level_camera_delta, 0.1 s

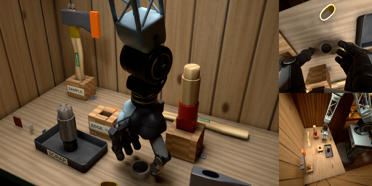R 5 488 519, -3 100 3, -69 -5 72, 72, tips 0 -48 176, 30 47 178, 0 47 178, -30 47 178. Camera 548, 0 49 87, 100 0 0

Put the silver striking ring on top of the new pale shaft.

R500508500500500500498t500502500i500498500m500498500r500498500
